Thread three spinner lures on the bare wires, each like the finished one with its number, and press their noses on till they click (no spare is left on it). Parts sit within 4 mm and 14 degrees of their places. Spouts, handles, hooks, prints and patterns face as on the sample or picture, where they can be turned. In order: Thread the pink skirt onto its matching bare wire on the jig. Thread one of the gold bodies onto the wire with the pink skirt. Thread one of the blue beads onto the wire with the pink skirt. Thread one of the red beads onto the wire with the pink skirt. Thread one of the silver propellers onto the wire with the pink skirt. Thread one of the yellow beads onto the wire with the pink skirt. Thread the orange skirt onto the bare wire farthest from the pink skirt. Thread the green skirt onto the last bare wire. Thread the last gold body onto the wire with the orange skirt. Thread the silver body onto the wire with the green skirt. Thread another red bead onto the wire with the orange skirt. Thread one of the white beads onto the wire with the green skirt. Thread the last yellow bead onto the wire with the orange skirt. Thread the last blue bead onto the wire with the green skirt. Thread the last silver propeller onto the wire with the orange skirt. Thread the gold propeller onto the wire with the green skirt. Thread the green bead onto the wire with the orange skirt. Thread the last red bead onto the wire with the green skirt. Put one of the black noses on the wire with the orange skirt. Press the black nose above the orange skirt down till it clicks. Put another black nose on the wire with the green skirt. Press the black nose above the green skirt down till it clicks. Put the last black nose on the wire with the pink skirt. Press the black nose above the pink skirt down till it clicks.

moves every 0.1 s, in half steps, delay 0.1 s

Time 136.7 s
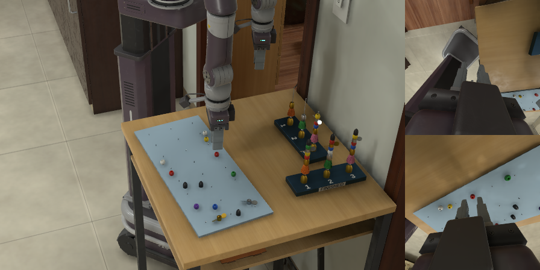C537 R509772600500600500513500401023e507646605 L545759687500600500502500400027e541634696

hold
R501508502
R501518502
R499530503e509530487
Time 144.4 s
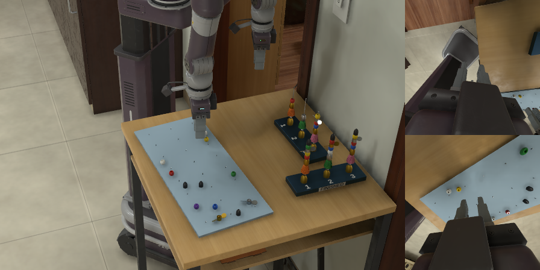C537 R495768606501600500511500401025e501642598 L545759686500600500502500400027e541634696

R404512439
R409512443499502503500
R430508455
R453504470
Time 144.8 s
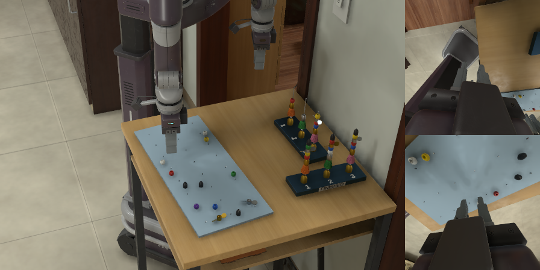C537 R475771593501600500510500401025e475645592 L545759686500600500502500400027e541634696

R478502484
R493500495
hold
hold
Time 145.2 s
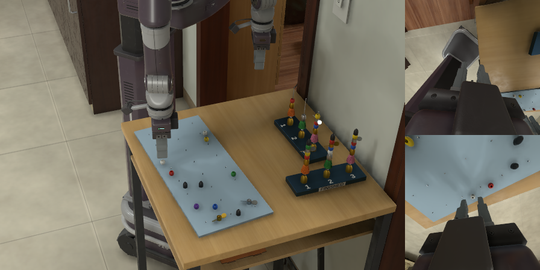C537 R472772591500600500510500401025e472645591 L545759687500600500502500400027e541634696

R501508502
R501518502
R501530502
R501534502
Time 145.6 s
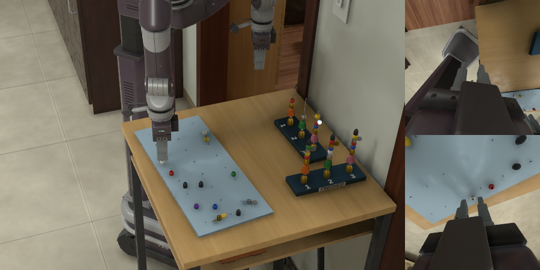C537 R472776591500600500510500401025e472649590 L545759687500600500502500400027e541634696

R499528503
R499518503
hold
hold
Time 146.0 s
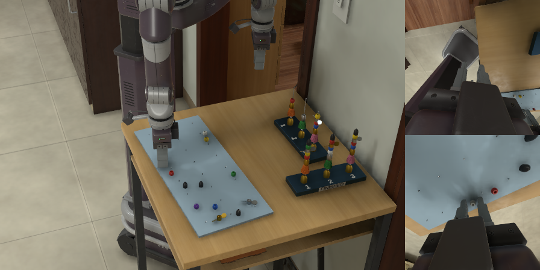C537 R472780591500600500510500401025e472654590 L545759687500600500502500400027e541634696

R501498502500500500484
hold
hold
R499498503
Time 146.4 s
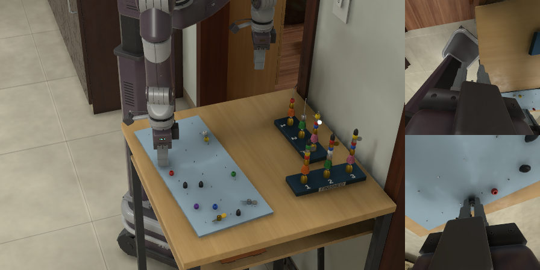C537 R472780591500600500510500401012e472654590 L545759687500600500502500400027e541634696

hold
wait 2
R501480502
R509462504
R532442511
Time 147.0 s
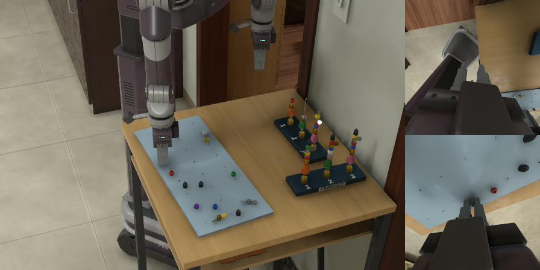C537 R472778591500600500510500401012e472653590 L545759686500600500502500400027e541634696

R559434519
R584442525
R598456529
R605464530
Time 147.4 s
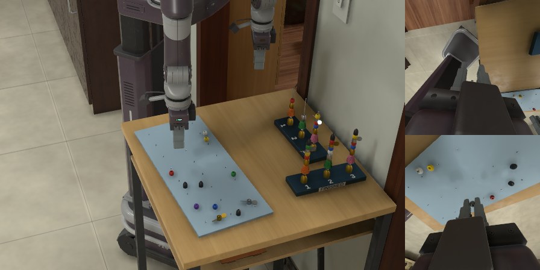C537 R486766595499600500510500400012e484641593 L545759687500600500502500400027e541634696

R606468532501498497500
R607468534
R605466534
R606466532
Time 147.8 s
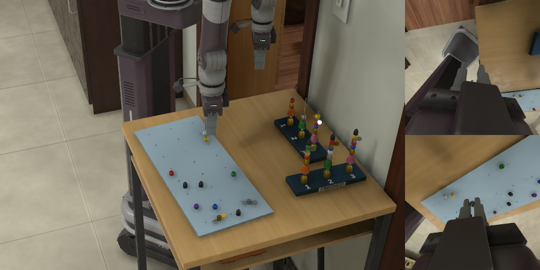C537 R508759601499600500511500401012e505634602 L545759687500600500502500400027e541634696

R604468533
R606468532502498499500
R606466532500498500500
R607466531
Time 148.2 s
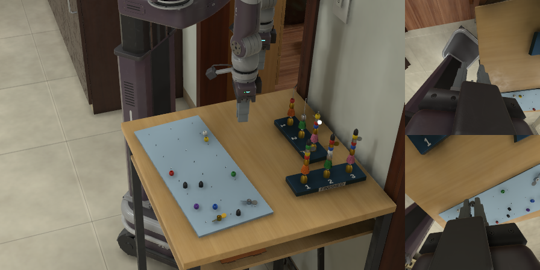C537 R529753608500600500511500401012e521628614 L545759687500600500502500400027e541634696

R608466533
R607468534
R607468534502498499500
R604468533
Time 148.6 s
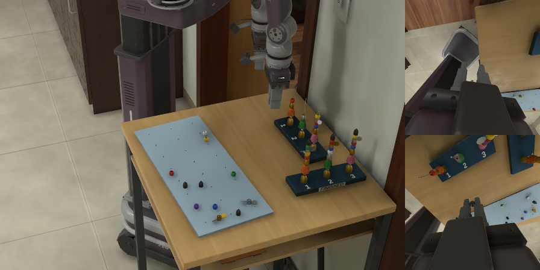C537 R554745614499600499512499401012e533624629 L545759687500600500502500400027e541634696

R599468531
R577476524
R551484517
R525490510
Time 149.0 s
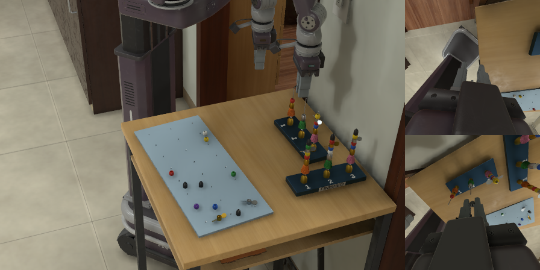C537 R569741619499600500512500401012e537625634 L545759687500600500502500400027e541634696

hold
hold
hold
R498500501499500498500
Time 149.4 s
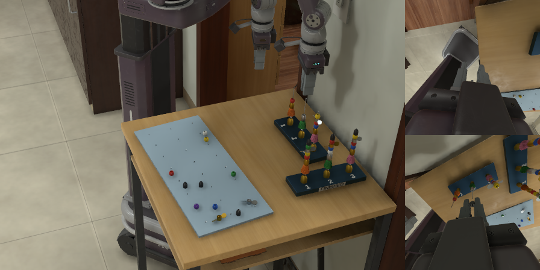C537 R571740619499600500512500401012e538625635 L545759687500600500502500400027e541634696

hold
R499510503
R499522503
R498524501
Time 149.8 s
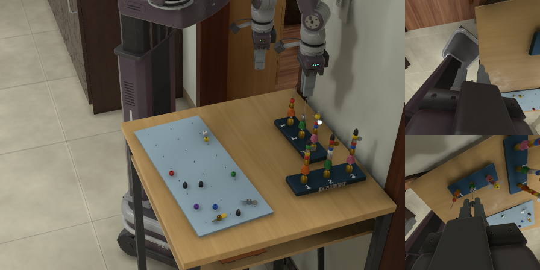C537 R571742620500600500512500401012e538626635 L545759687500600500502500400027e541634696

R500520500
R498528501
R499538503
R499546503
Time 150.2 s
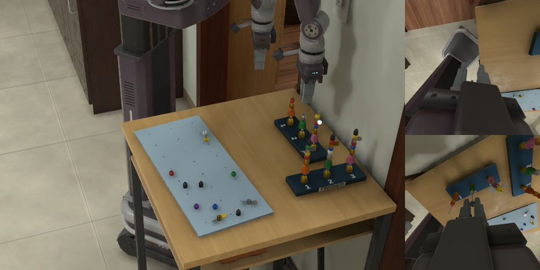C537 R572749619500600500512500401012e541632634 L545759687500600500502500400027e541634696

R499548503
R496540502
R496528502500500500514
R498512501
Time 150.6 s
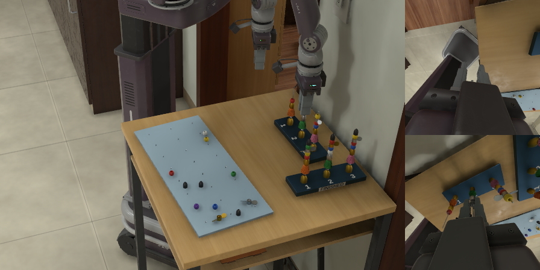C537 R572757619500600500512500401012e543638633 L545759687500600500502500400027e541634696

R499502503
hold
hold
hold
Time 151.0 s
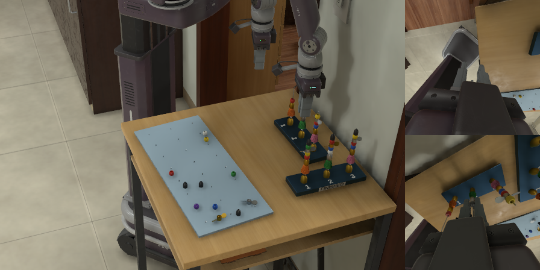C537 R572758619500600500512500401012e544640633 L545759687500600500502500400027e541634696

hold
hold
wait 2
R487492500
R470486499
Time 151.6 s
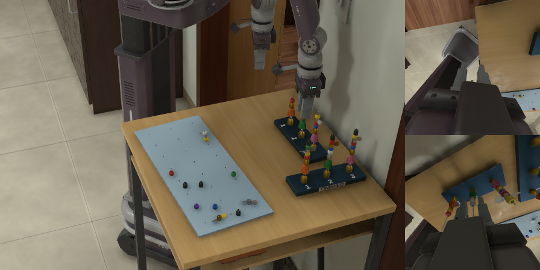C537 R571758619500600500512500401026e544640633 L545759687500600500502500400027e541634696

R445488498500508500500
R426498499500518500500
R426504499500528500500
R432506498500534500500
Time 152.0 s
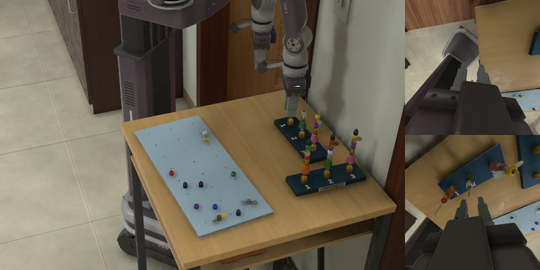C537 R559757619500600500504500400026e540635631 L545759687500600500502500400027e541634696

R439508499500536500500
R442508500500536500500
R442506500501536502500
R442506500501536502500
